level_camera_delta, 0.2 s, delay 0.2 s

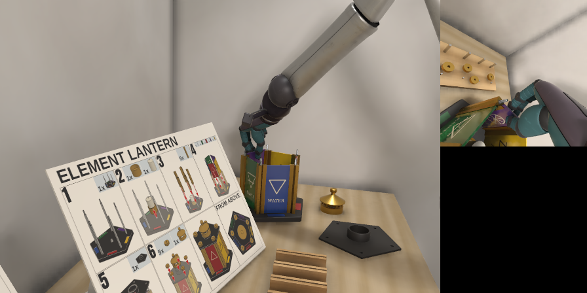R 107 314 1093, 19 95 26, -65 -8 76, 0, tips 15 39 124, 24 52 126, 6 53 125, -10 42 56, -22 42 51. Base. Camera 1255, 1 26 97, 100 -3 0

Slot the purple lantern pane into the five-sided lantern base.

R500505499500500500500t501509497i498494498m499496497r500500500l500500500
